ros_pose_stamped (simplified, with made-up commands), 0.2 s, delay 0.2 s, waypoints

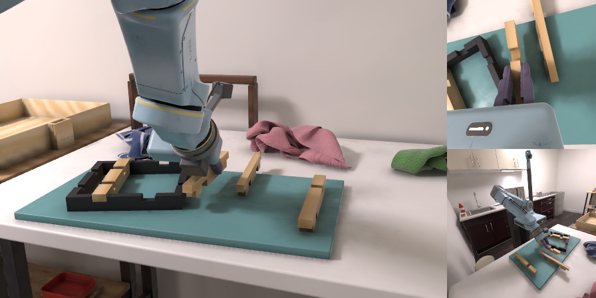R 562 -269 54, 73 2 -68, 4 -100 1, 14. Camera -95 -532 294, 90 33 -29, 34 -94 -3
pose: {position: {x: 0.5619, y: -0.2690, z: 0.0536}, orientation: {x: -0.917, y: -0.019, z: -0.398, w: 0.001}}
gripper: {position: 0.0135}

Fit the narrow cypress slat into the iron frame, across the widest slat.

pose: {position: {x: 0.5621, y: -0.2635, z: 0.0807}, orientation: {x: -0.917, y: 0.026, z: -0.397, w: -0.019}}
gripper: {position: 0.0000}
